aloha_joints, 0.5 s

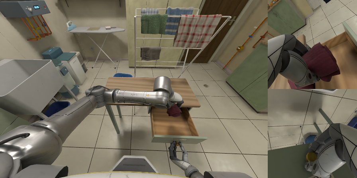R joints -33 57 -51 125 -63 -37 -37, 277 -278 715, 96 -22 -18, 1 65 -76, 13, tips 16 33 133, 25 64 135, 7 60 135, -11 57 130. L joints 62 10 -69 111 48 -72 26, 441 -231 886, 1 1 -100, -19 98 1, 17, tips 16 -33 135, 25 -66 136, 7 -66 135, -12 -62 131. Torso joints 687. Base. Camera 134 -1 1386, 69 2 -73, 3 -100 0
[1.089, 0.173, -1.201, 1.933, 0.838, -1.249, 0.462, 0.16, 0.016, -0.033, 0.135, 0.025, -0.066, 0.136, 0.007, -0.066, 0.135, -0.012, -0.062, 0.131, -0.577, 0.987, -0.897, 2.174, -1.108, -0.641, -0.645, 0.13, 0.016, 0.033, 0.133, 0.025, 0.064, 0.135, 0.007, 0.060, 0.135, -0.011, 0.057, 0.130, 0.687, 0.000, 0.000, 0.000]

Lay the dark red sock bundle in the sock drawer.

[1.091, 0.079, -1.248, 1.849, 0.826, -1.196, 0.418, 0.13, 0.016, -0.036, 0.134, 0.025, -0.065, 0.135, 0.007, -0.065, 0.135, -0.011, -0.061, 0.131, -0.585, 0.981, -0.900, 2.176, -1.114, -0.641, -0.638, 0.00, 0.016, 0.071, 0.116, 0.021, 0.040, 0.123, 0.007, 0.052, 0.131, -0.011, 0.058, 0.131, 0.687, 0.000, 0.000, 0.000]
